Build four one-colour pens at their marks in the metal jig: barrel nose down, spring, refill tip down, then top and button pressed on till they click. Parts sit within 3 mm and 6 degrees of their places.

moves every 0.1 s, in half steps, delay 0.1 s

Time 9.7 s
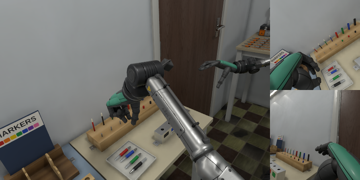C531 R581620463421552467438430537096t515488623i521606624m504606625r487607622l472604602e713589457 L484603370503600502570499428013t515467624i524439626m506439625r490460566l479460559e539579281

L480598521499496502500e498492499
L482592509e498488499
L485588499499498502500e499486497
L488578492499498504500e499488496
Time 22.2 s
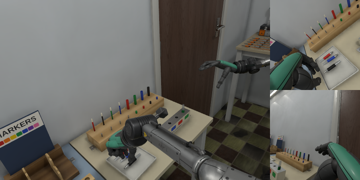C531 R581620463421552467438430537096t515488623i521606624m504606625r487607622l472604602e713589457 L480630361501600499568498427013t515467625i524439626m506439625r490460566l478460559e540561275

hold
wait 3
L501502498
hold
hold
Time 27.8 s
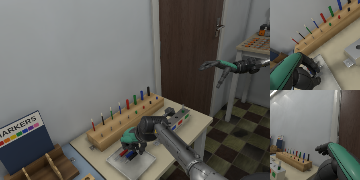C531 R581620463421552467438430537096t515488623i521606624m504606625r487607622l472604602e713589457 L489642380502600504568502426009t515466625i524443625m507442625r490460564l478460557e537578283

L553430574548536489500
L556436581553538489500
L555442585557532488500
L555448585560520487500
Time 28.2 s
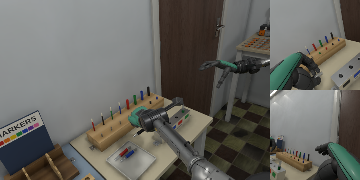C531 R582620463421552467438430537096t515488623i521606624m504606625r487607622l472604602e713589457 L501627397513592537548527416009t515466625i524443625m507442625r490460564l478460557e537575282

L552456582561500483500
L549464572561484477500
L543466560561474473500
L535466544557468469500
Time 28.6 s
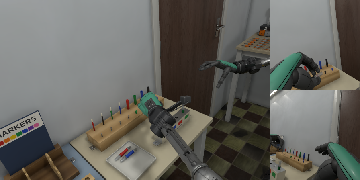C531 R581620463421552467438430537096t515488623i521606624m504606625r487607622l472604602e713589457 L511617415521565573555554436009t515466625i524443625m507442625r490460564l478460557e538586285

L524466528554464468500
L517470512550462467500
L511478498547460463500e572590517
L507488486543456462500e583586518
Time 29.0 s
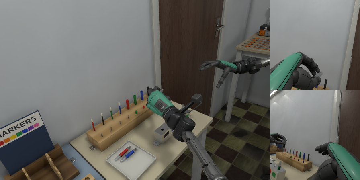C531 R581620463421552467438430537096t515488623i521606624m504606625r487607622l472604602e713589457 L515608421509528595580555476009t515466625i524443625m507442625r490460564l478460557e549606288

L503500473539454461500
L501510460533452461500
L503524448529450459500
L508534441525450460500
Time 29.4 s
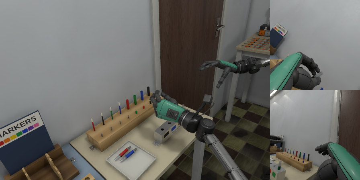C531 R581620463421552467438430537096t515488623i521606624m504606625r487607622l472604602e713589457 L514609412475501597593526524009t515466625i524443625m507442625r490460564l478460557e571624291

L512546441520452462500
L512552449516460467500
L509552469509476480500
L504542489505488491500
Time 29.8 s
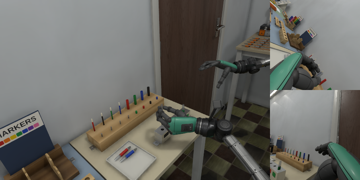C531 R582620463421552467438430537096t515488623i521606624m504606625r487607622l472604602e713589457 L515618401450499586586502550009t515466625i524443625m507442625r490460564l478460557e585629294

L501524498
hold
hold
hold
hold
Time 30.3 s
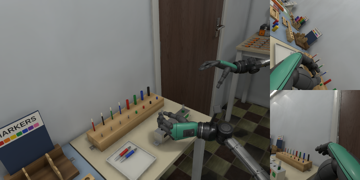C531 R581620463421552467438430537096t515488623i521606624m504606625r487607622l472604602e713589457 L515622401447499585585500553009t515466625i524443625m507442625r490460564l478460557e588630295

hold
L500498500
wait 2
L498512499499500497500
L498526499498500495500
L499534497
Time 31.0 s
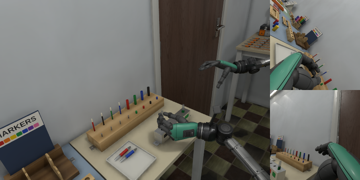C531 R581620463421552467438430537096t515488623i521606624m504606625r487607622l472604602e713589457 L515624401447500585585499553009t515466625i524443625m507442625r490460564l478460557e588630295

L499536497
L500532500
L500530500
L500532500
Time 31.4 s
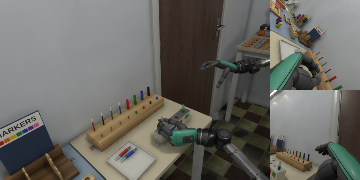C531 R581620463421552467438430537096t515488623i521606624m504606625r487607622l472604602e713589457 L515631400447501585585499553009t515466625i524442625m507442625r490460564l478460557e589630295

L500532500
L500520500t499497499r500499499
hold
hold
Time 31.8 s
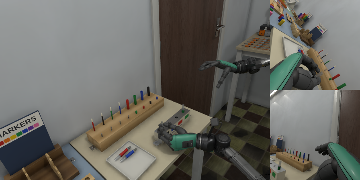C531 R581620463421552467438430537096t515488623i521606624m504606625r487607622l472604602e713589457 L515636400447501585585499553009t515466625i524442625m507442625r490459564l478460557e589631296

hold
Lt500498500i500501500
L500500500t501500500i500499500m500501500
Lt500501500m500499500
L500496500t500502500i500498500m500498500
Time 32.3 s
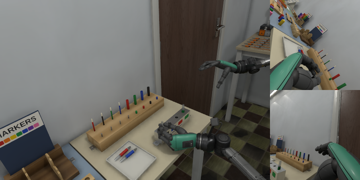C531 R581620463421552467438430537096t515488623i521606624m504606625r487607622l472604602e713589457 L515636400447501585585499553009t515467625i524442626m507442625r490459563l478460557e589631296

L500476500i500498500m500497500
L500456500i500498500
L502442507499504502500r500500502l500500501e486496493
L504434518497512508500t500499500i500499500e473494493
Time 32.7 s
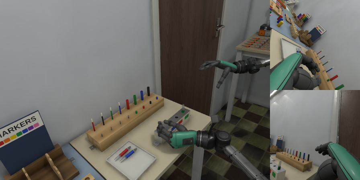C531 R581620463421552467438430537096t515488623i521606624m504606625r487607622l472604602e713589457 L515630401447501585585499553014t515468625i524440625m507439626r490459563l478460557e588630295

L507434545493530521500l500500502
L512440568489546532500r500501501
L517450578485554537500l501500501
L520460577482556538500
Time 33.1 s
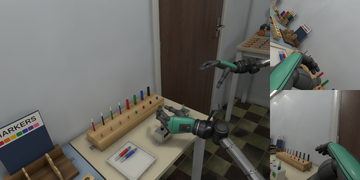C531 R582620463421552467438430537096t515488623i521606624m504606625r487607622l472604602e713589457 L518617412469500595594517530013t515467625i524439625m507439626r490460565l478461559e575627294

L521472567478554539500
L519486553473552539500
L515498537467552539500
L507506522463550538500
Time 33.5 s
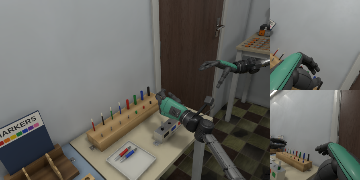C531 R581620463421552467438430537096t515488623i521606624m504606625r487607622l472604602e713589457 L523612425502511599591542494013t515467625i524439625m507439626r490460566l479460560e562621294

L494516504459544539500
L481522489453540537500
L462524470449536535500
L446526449446532534500
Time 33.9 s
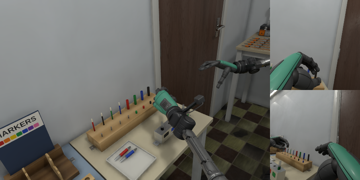C531 R581620463421552467438430537096t515488623i521606624m504606625r487607622l472604602e713589457 L524616426526543586568555451013t515467625i524439625m507439626r490460566l479460559e546605292

L433522430443524531500
L423514418444516527500
L422512420450506521500
L423514429457496514500
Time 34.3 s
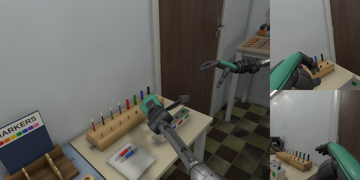C531 R581620463421552467438430537096t515488623i521606624m504606625r487607622l472604602e713589457 L509623409525582552543538418013t515467625i524439625m507439626r490460566l479460559e536583286

L417524435457484513500
L407534440459476513500
L402542442460470511500
L403546445460468511500
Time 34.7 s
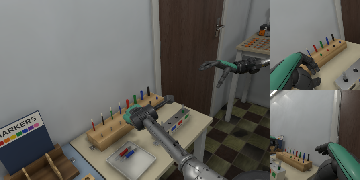C531 R581620463421552467438430537096t515488623i521606624m504606625r487607622l472604602e713589457 L490629394512596527552517416013t515467625i524439625m507439626r490460566l479460559e535580287

L409552451462468512500
L418554456467472510500
L442550471478480507500
L469542485487490506500
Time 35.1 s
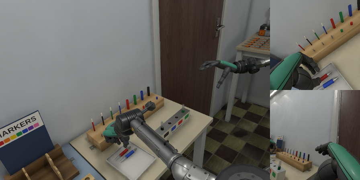C531 R581620463421552467438430537096t515488623i521606624m504606625r487607622l472604602e713589457 L470640382503600503568500427013t515467625i524439625m507439626r490460566l479460559e533584294

L489526494494496504500
hold
hold
L501500503
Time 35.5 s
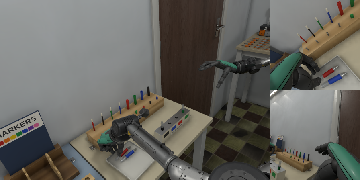C531 R581620463421552467438430537096t515488623i521606624m504606625r487607622l472604602e713589457 L468645381501600499571499429013t515467625i524439625m507439626r490460566l479460559e533586295

L499502502
L499508502
L499512502
L500516500
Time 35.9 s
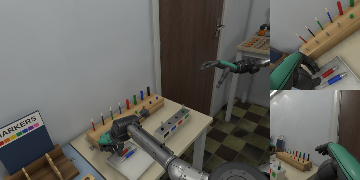C531 R581620463421552467438430537096t515488623i521606624m504606625r487607622l472604602e713589457 L468646381501600499571499429013t515467625i524439625m507439626r490460566l479460559e533586296

L500516500
L500514500500498500500
L500510500
L502510501
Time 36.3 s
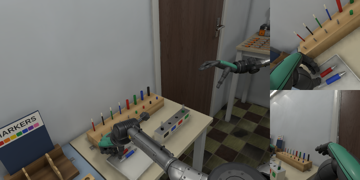C531 R581620463421552467438430537096t515488623i521606624m504606625r487607622l472604602e713589457 L468649381501600499571499430013t515467625i524439625m507439626r490460566l479460559e533588296

L500508500
hold
L500504500
hold
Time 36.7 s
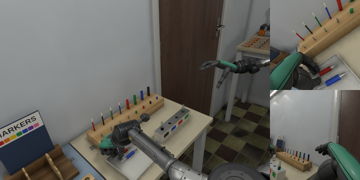C531 R582620463421552467438430537096t515488623i521606624m504606625r487607622l472604602e713589457 L468650381501600499571499430013t515467625i524439625m507440625r490460566l479460559e533588297

hold
L500502500t500495500i500503500m500501501
L500500500t500493500i500505500m500504501
Lt500493499i500505500
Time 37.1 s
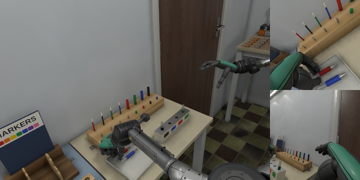C531 R582620463421552467438430537096t515488623i521606624m504606625r487607622l472604602e713589457 L468650381501600499571499430009t515466625i524441626m507441626r490460566l479460559e533588297

L500500500t500496499i500501500m500501500
L500498500t501495498i499501499m500502498l500500499
L500496500r500499499
L500492500r500499498l500500498
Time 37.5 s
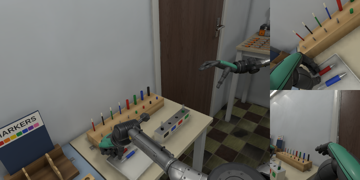C531 R581620463421552467438430537096t515488623i521606624m504606625r487607622l472604602e713589457 L468650381501600499571499430008t515465625i523441626m507442625r490460565l479460559e533588297

L500484500
L500470500
L500454500
L500430500
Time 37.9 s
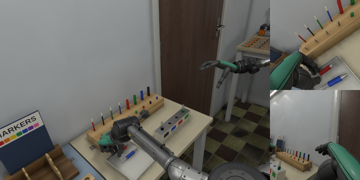C531 R581620463421552467438430537096t515488623i521606624m504606625r487607622l472604602e713589457 L468645381501600499571499430008t515465625i523441626m507442625r490459564l479460557e533587296

L502412501499502502500
L513402507499506508500
L526402511497510514500e498464482
L543420522497518527500
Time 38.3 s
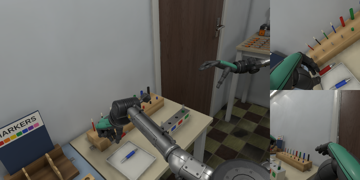C531 R581620463421552467438430537096t515488623i521606624m504606625r487607622l472604602e713589457 L469627382496600499569502428008t515465625i523441626m507442625r490459564l479460557e532581293

L561444530497524539500
L572474536496530547500
L576490537495532549500
L576498537496532547500
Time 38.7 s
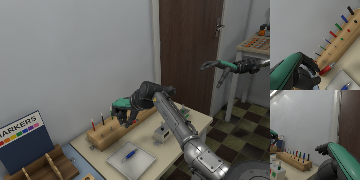C531 R582620463421552467438430537096t515488623i521606624m504606625r487607622l472604602e713589457 L483616390462593499548519415008t515465625i523441626m507442625r490459564l479460557e534576287

L576500537496532547500
L574502537495532549500t499496499m499501500
L575502535495530549500
L573502534495530549500
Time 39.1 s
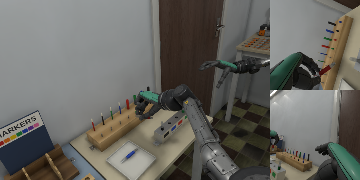C531 R581620463421552467438430537096t515488623i521606624m504606625r487607622l472604602e713589457 L496616397436576507522527406009t515465625i523441626m506441626r490459564l479460557e535577286

L573504534496532547500
L570502535495532549500
L570502535495532549500
L570502535495532549500
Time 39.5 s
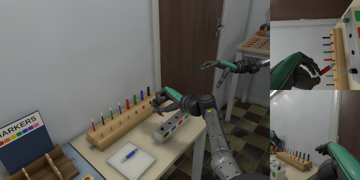C531 R581620463421552467438430537096t515488623i521606624m504606625r487607622l472604602e713589457 L511615405416550522490526404009t514465625i523441625m506441626r490459564l479460557e536584288

L569504533495532549500e504528514
L569506533495532549500e503526516
L565506533495530549500
L559516531495528545500
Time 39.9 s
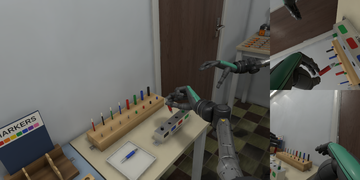C531 R581620463421552467438430537096t515488623i521606624m504606625r487607622l472604602e713589457 L526615413411519541461513409009t514465625i523441625m506441626r490459564l479460557e537591291

L550526526497526537500
L533534516498516523500
L513538505499506510500t501496499m500503499
L502526501
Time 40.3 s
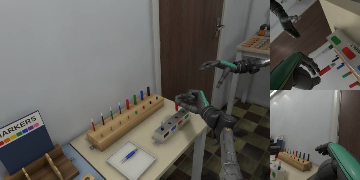C531 R581620463421552467438430537096t515488623i521606624m504606625r487607622l472604602e713589457 L535620419415500553447500415009t514465625i523441625m506441626r490459564l479460557e539597294

L500508500500502500500
L500500500
hold
L500502500
L500512500499500502500
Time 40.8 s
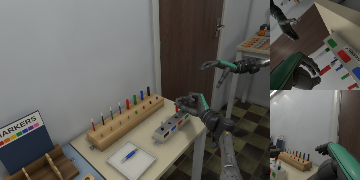C531 R581620463421552467438430537096t515488623i521606624m504606625r487607622l472604602e713589457 L535622419416500554446500416008t515465625i523441625m506442626r490459564l479460557e540598294

L500526500497500501500
L500532500497500501500
L499534497
L501532498
